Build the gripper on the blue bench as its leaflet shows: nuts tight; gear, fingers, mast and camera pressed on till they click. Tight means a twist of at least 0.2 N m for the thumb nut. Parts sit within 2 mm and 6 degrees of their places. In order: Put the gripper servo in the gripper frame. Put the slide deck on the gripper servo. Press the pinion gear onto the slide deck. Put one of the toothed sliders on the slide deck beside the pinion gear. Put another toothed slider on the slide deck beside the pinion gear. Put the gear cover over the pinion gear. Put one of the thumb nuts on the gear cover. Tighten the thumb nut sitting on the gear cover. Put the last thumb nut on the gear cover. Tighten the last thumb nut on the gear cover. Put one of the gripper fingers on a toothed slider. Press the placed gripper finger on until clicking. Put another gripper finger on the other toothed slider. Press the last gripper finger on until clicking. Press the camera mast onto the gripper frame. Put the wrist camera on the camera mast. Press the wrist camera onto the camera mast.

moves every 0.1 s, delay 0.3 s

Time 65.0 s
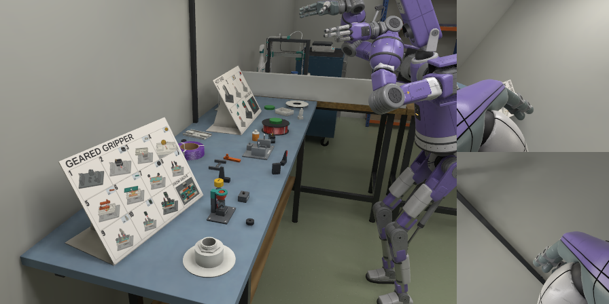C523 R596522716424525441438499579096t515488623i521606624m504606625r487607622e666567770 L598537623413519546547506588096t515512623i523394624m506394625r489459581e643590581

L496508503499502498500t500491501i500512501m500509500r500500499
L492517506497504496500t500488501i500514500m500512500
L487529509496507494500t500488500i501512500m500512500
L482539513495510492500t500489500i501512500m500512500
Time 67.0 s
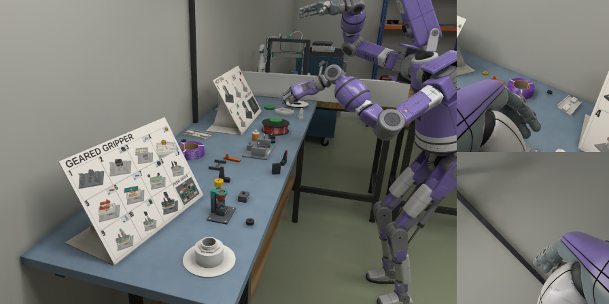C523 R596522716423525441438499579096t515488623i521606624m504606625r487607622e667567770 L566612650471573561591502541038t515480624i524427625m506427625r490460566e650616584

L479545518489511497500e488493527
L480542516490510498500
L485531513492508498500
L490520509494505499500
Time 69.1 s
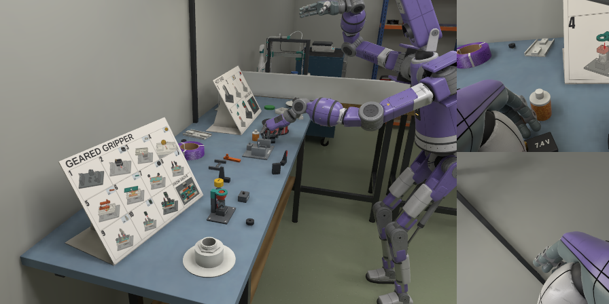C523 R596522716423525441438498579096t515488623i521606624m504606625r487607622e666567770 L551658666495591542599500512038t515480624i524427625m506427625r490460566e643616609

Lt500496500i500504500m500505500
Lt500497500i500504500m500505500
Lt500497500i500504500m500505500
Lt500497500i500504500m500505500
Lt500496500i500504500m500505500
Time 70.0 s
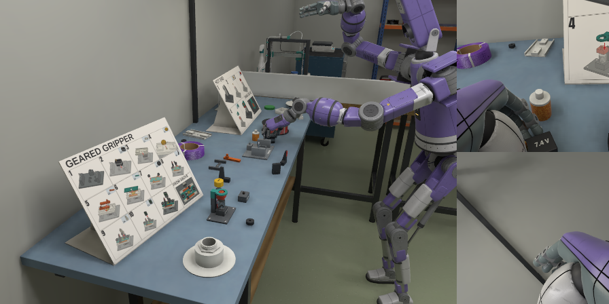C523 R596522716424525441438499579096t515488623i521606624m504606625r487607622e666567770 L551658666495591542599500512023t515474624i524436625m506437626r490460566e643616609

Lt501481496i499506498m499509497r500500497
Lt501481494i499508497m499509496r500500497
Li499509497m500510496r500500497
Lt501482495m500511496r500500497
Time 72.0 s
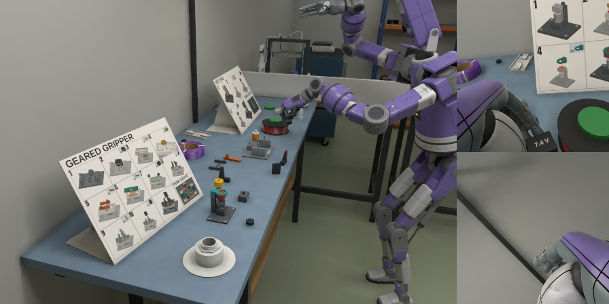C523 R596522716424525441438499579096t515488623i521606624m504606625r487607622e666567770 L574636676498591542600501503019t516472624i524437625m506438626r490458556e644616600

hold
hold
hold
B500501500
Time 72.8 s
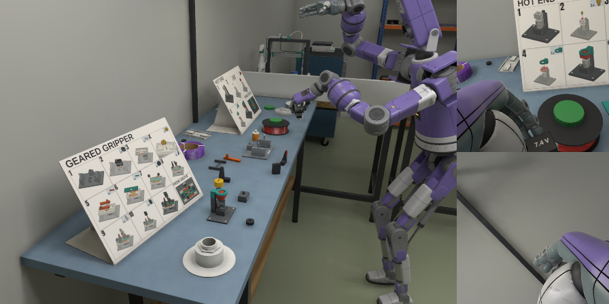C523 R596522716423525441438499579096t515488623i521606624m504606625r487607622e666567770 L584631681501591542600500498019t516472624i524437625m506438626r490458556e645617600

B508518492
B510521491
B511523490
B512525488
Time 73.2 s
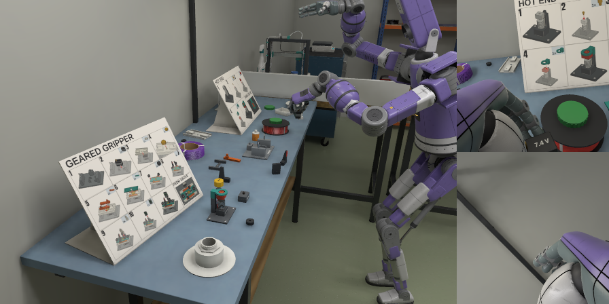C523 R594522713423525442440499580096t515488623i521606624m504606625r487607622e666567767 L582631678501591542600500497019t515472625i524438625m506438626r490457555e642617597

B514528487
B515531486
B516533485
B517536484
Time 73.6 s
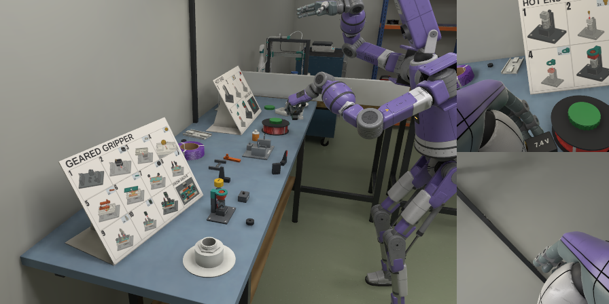C523 R591522707421525444442499582096t515488623i521606624m504606625r487607622e664567759 L577631673503591542600500493019t515472625i524438625m506438626r490457555e635617590

B517537483
B518537483
B518537483
B518538483
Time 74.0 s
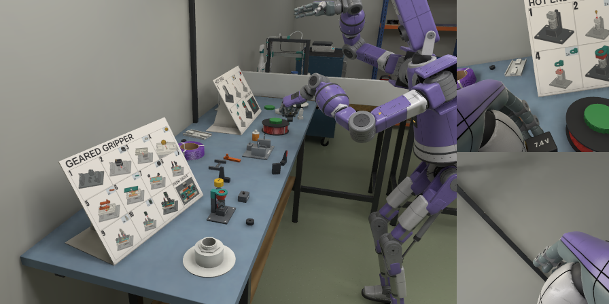C523 R585522699418525448446499584096t515488623i521606624m504606625r487607622e661567748 L570631665505591542599500489019t515472625i524438625m506438626r490457555e625617580

B519539482
B519539482
B518538483
B518537483
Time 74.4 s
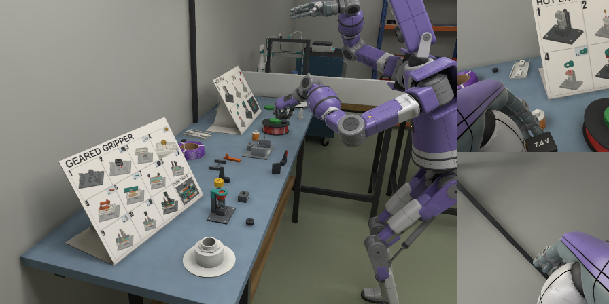C523 R579522690416525452451499587096t515488623i521606624m504606625r487607622e658567735 L562631657507591542599500484019t515472625i524438625m506438626r490457555e612617569

B518537483
B517536484
B516534485
B515532485
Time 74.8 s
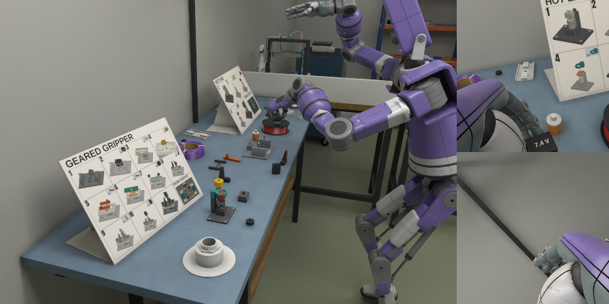C523 R572522682413525457455499589096t515488623i521606624m504606625r487607622e653567722 L553631650509591541598500478019t515472625i524438625m506438626r490457555e599617559

B514529486
B513527488
B512525489
B510522490
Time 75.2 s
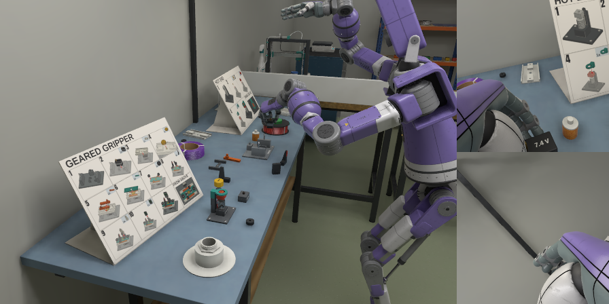C523 R566522674411525461459498591096t515488623i521606624m504606625r487607622e648567711 L546631643511591541597500474019t515472625i524438625m506438626r490457555e586617551

B509519491
B508515493
B506512495
B504509496
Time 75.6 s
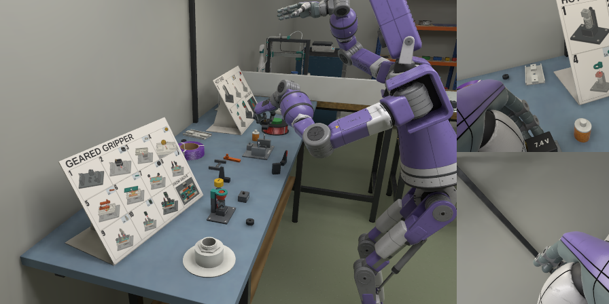C523 R561522669410525464462498593096t515488623i521606624m504606625r487607622e645567703 L540631639512591541596500471019t515472625i524438625m506438626r490457555e577617545

B502505498
hold
hold
hold
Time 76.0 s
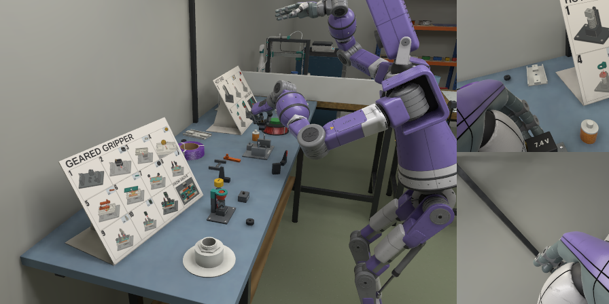C523 R558522667410525465464499593096t515488623i521606624m504606625r487607622e642567699 L537631637513591540595500470019t515472625i524438625m506438626r490457555e572617542

hold
hold
L500508500
L500519500
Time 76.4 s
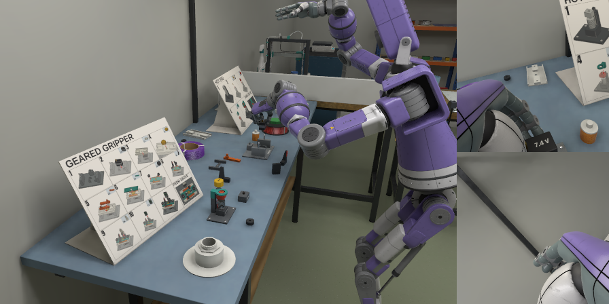C523 R559522668410525465464499593096t515488623i521606624m504606625r487607622e642567699 L537631637513591540595500470019t515472625i524438625m506438626r490457555e572617542

L500531500
L499535500
L500534500
L500526500
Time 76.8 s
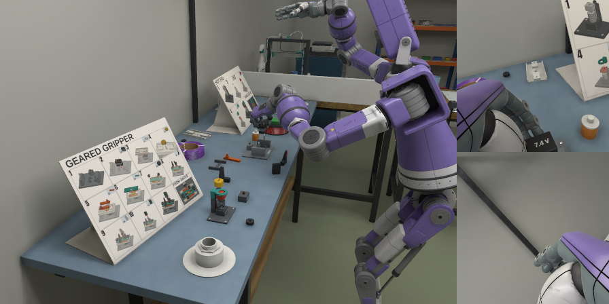C523 R559522667410525465464499593096t515488623i521606624m504606625r487607622e642567699 L537636637513591540595500469019t515472625i524438625m506438626r490457555e573619541

L500519500
L500511500
hold
hold
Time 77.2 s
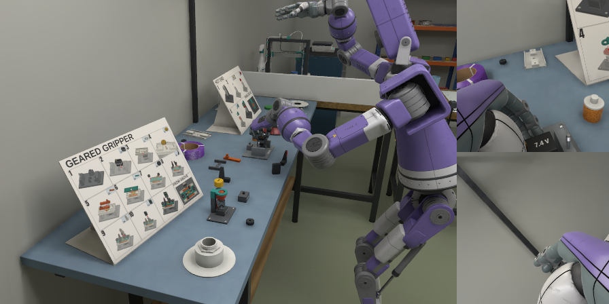C523 R559522667410525465464499593096t515488623i521606624m504606625r487607622e642567699 L537650637513591540595500470019t515472625i524438625m506438626r490457555e577625540

L500500500
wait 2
L500499500501501501500
L501499499503501503500
L502500498505501505500
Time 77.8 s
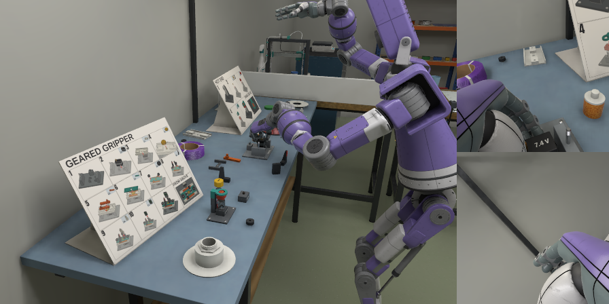C523 R559522667410525465464498593096t515488623i521606624m504606625r487607622e642567699 L537652637513591540595500470019t515472625i524438625m506438626r490457555e578626540

L503501498507501506500
L502501498507500506500e506508487
L502502499506500506500
L501502499504501504500
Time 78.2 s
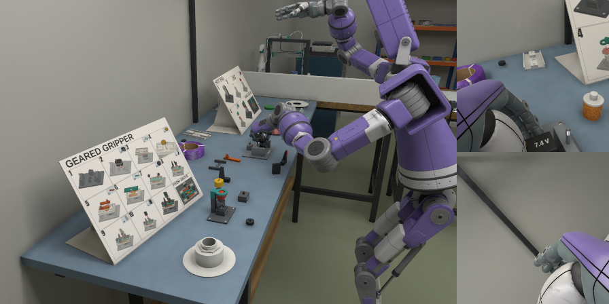C523 R559522667410525465464499593096t515488623i521606624m504606625r487607622e642567699 L537652637510590543595504469019t515472625i524438625m506438626r490457555e579628538

L501502500
L500500500501500501500
hold
hold
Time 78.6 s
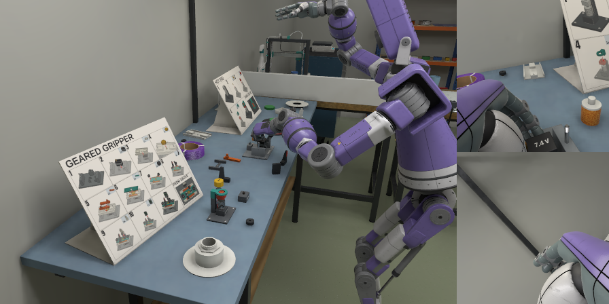C523 R559522667410525465464499593096t515488623i521606624m504606625r487607622e642567699 L538652637503586551594515468019t515472625i524438625m506438626r490457555e581631533

hold
L500501500
hold
L500502500
L500502500
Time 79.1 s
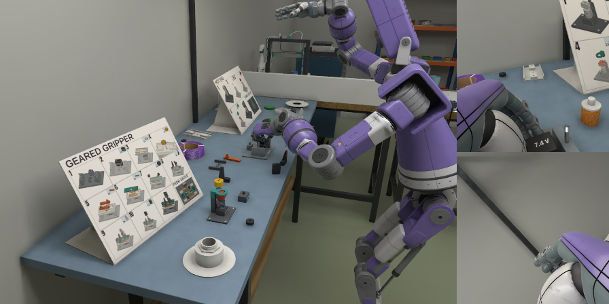C523 R559522667410525465464499593096t515488623i521606624m504606625r487607622e642567699 L538652637502585552593517469019t515472625i524438625m506438626r490457555e582632533

hold
L500501499499499500500
hold
L500501499498500500500
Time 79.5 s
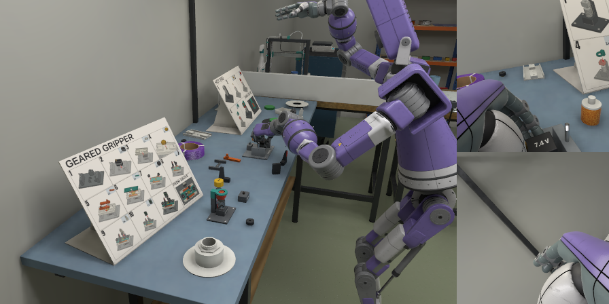C523 R559522667410525465464499593096t515488623i521606624m504606625r487607622e642567699 L538653637502586552593517469019t515472625i524438625m506438626r490457555e582632533

L500501500496500501500
L500501501495500502500
L501501501495500502500
L501500501496499501500
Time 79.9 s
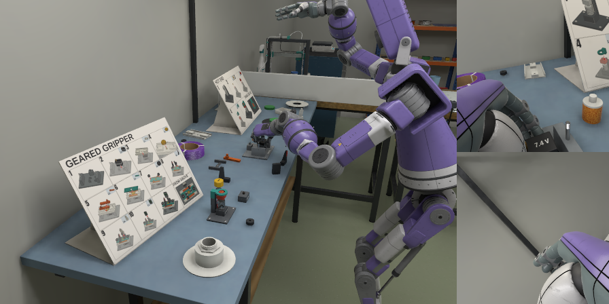C523 R559522667410525465464499593096t515488623i521606624m504606625r487607622e642567699 L538653636502586551594516469019t515472625i524438625m506438626r490457555e582632533

L501501501498500499500
L501501501499500497500
L499500501498500495500
L498500501497500493500
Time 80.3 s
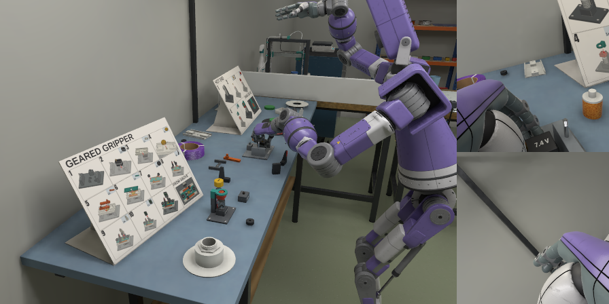C523 R559522667410525465464499593096t515488623i521606624m504606625r487607622e642567699 L538654637500590545594516468019t515472625i524438625m506438626r490457555e581631536

L498500501497500493500
L498501501498500493500
L498501501499500495500
L498501501499500497500
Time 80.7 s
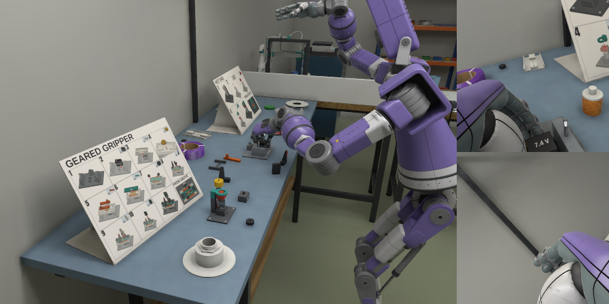C523 R559522667410525465464499593096t515488623i521606624m504606625r487607622e642567699 L538654637506591542594509468019t515472625i524438625m506438626r490457555e580629538

L499503500
L499504500
L500504500
L500503500
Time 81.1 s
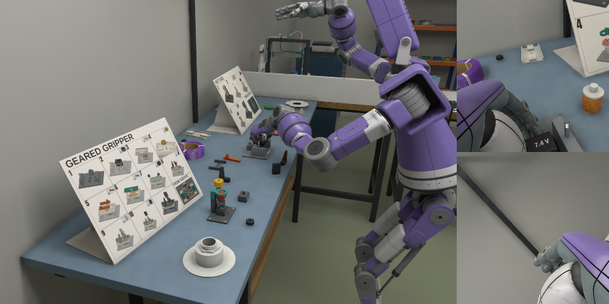C523 R559522667410525465464499593096t515488623i521606624m504606625r487607622e642567699 L537655637513591540595501468019t515472625i524438625m506438626r490457555e579628540

hold
hold
Lt502481494
Rr500499500
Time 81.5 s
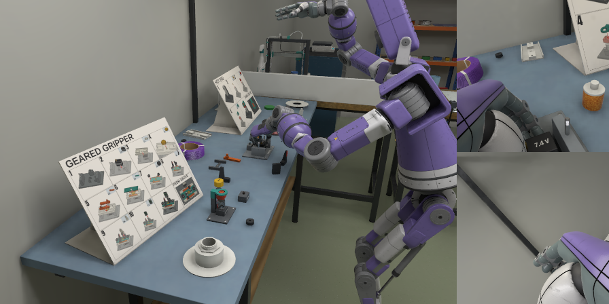C523 R559522667410525465464498593096t515488623i521606624m504606625r487607622e642567699 L537656637513591540595501468019t515472625i524438625m506438626r490457555e579628540

Ri501500500m501500500r500480501
Ri502500500m502500500r501448487
Ri502500500r502439457
Rr502461448
Rr502489463
Rr501499488
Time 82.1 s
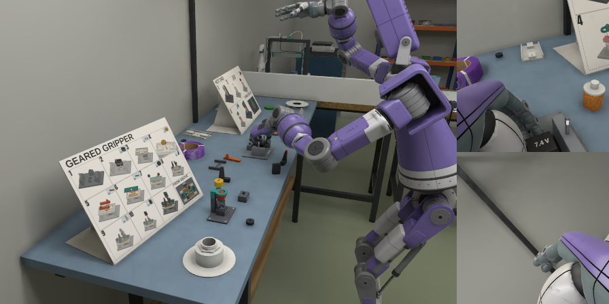C523 R559522667410525465464499593096t515488623i523605624m505606625r488564615e642567699 L537657637513591540595501468019t515472625i524437625m506438626r490457555e579628540

Rr500500495
R500501501t500503501i500494501m500497500 Lt501486496i499506498m500508497
R502507504500503498500t500505501i500492501m500495500 Lt500495499i500502499m500503499
R505515508501506496500i500493500m500495500 Lt500501500i500499500m500499500
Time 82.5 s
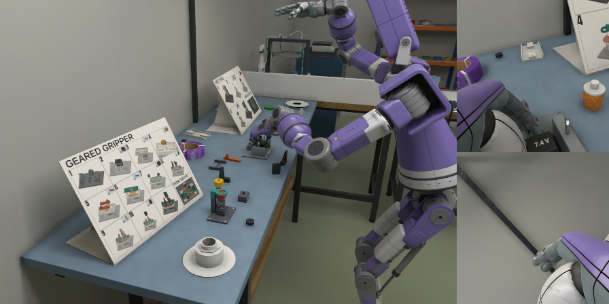C523 R559522667410525465464499593096t515488623i523606624m506606625r490540569e642567699 L537657637513591540595501468019t515472625i524437625m506438626r490457555e579628540

R508526515502510493500t500505501m500495500 Lt500501500i500499500m500499500
R511536521502513490500t500505500m500495500 Lt500501500i500498500m500498500
R512542524502515488500t500505501i500498501m500499500 L500498500t500502500i500498500m500498500
R512543525502515488500t500510501i500495501m500496500r500500498 L499494499t500505500i500495500m500493500r500501502
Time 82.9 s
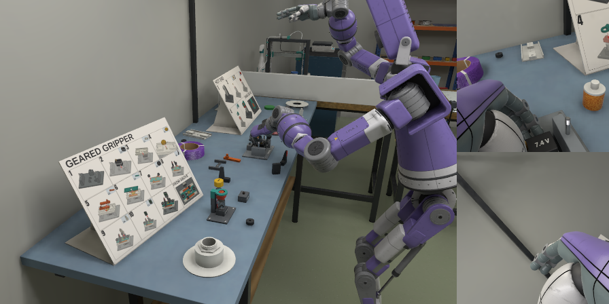C523 R560525669409528469468499595092t515492624i523597625m506602625r490540566e643568700 L537657637513591540595501468022t515473625i524437625m506437626r490457555e579628540

R512543525502516488500t500500499i501500500m500498500r501500500 L498487497t500506499i500493500m500492499r500501505
R512545525501516487500t500498499r500500501 L498480494t500503499r500501505e493490494
R512544525500516487500r500500501e512501503 L497475487501498500500t500501500r500501505
R512545525499516488500i500501500e515497503 L496472478502495499500r500501505
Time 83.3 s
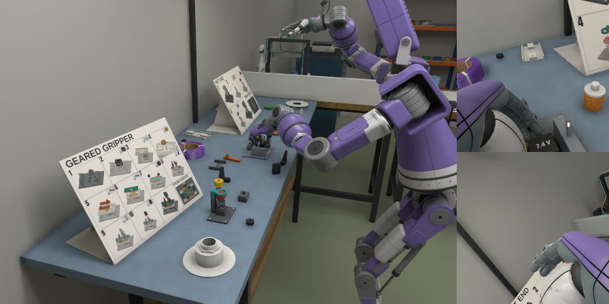C523 R565545681411544492491499600078t515501625i523593626m506596625r490540565e649571702 L537655637513591540595500468031t515477625i524432625m506431626r490458557e579628540

R512544525498517488500e510498502 L495475466503491499500r500501505
R511544525497516488500e506500501 L494479457504487499500r500501503
R511543526497516488500e506499501 L493482450504484499500
R510540524497515489500e504500501 L494484449504483499500
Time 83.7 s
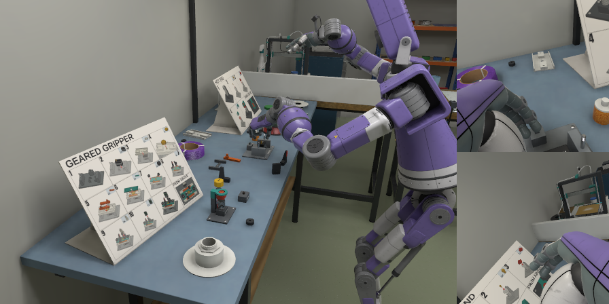C523 R571565693420559512514499599083t515498624i524596625m506596625r490540566e654573704 L535644630511590542596501473037t515480624i524428625m506427625r490459564e576624535

R508531518497512491500e500500500 L494484449505483499500
R506522513498508494500e500501500 L493484448505483499500
R503510506499504497500 L493484448504483500500
L494484449504483500500
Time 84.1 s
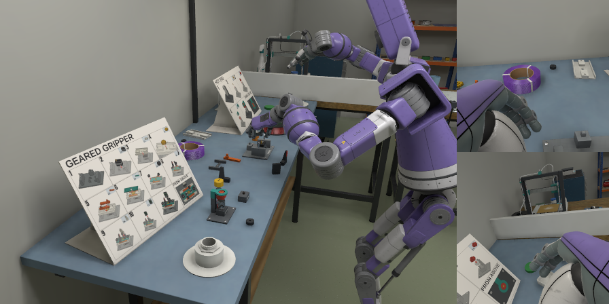C523 R576583704436572526536499593083t515498624i524596625m506596625r490540566e657573704 L533636609501587550600501497037t515479624i524428625m506427625r490460566e578624519

L494484448505482500500
L493484449505483501500
L493484449504483501500e515487467
L493484448504482502500e516484467
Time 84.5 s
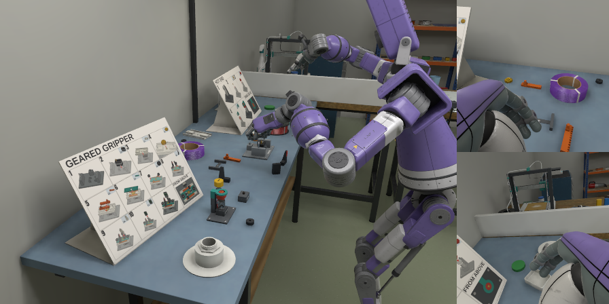C523 R577587706440575528541499591083t515498624i524596625m506596625r490540566e657573704 L529629587487583554597500522037t515479624i524428625m506427625r490460566e584623504

L494484449504482502500e517484469
L494484448504483502500e518484470
L494483449504483503500e519482472
L494484450503483503500e519480474
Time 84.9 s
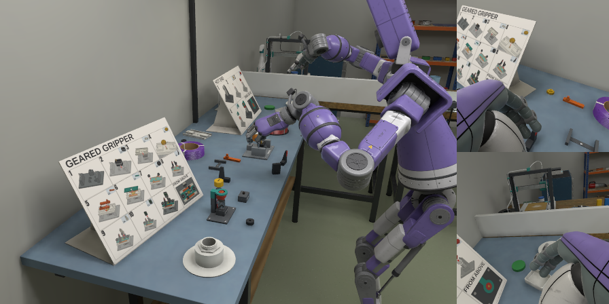C523 R577587706440575528541499591083t515498624i524596625m506596625r490540566e657573704 L526622565471578555589500546037t515479624i524428625m506427625r490460566e590618490

L494484451503483503500e518478476
L494486455503484503500e517479479
L496488465503487502500
L497491476501492501500
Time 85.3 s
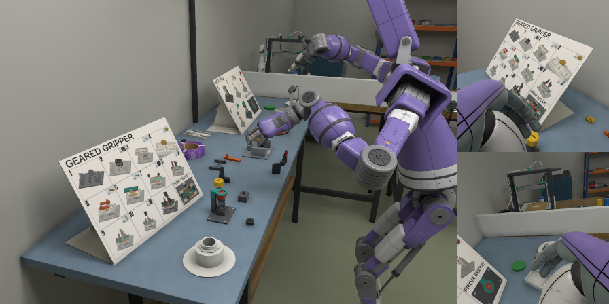C523 R577587706440575528541499591083t515498624i524596625m506596625r490540566e657573704 L523614543454574550574500567037t515479624i524428625m506427625r490460566e599610477

L498497489500496501500
hold
L500501500
hold
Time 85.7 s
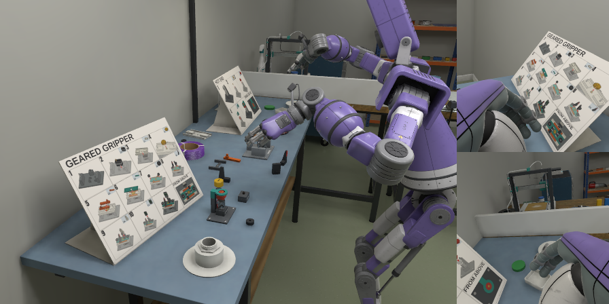C523 R577587706440575528541499591083t515498624i524596625m506596625r490540566e657573704 L521610529445571544563500578037t515479624i524428625m506427625r490460566e605602470

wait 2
B503498506
B507495517
B513491531
B518488542
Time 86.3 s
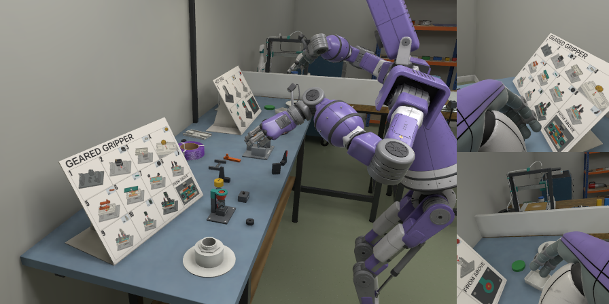C523 R577587706440575528541499591083t515498624i524596625m506596625r490540566e657573704 L521610529444570544562500579037t515479624i524428625m506427625r490460566e605602470

B523485552
B526483561
B529482568
B532480575
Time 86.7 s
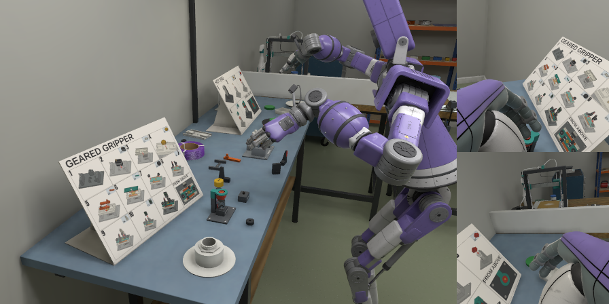C523 R563587703438575523534499594083t515498624i524596625m506596625r490540566e643573708 L522610522441570539555500583037t515479624i524428625m506427625r490460566e611602470

B534479577
B533479576
B533480576
B531481573
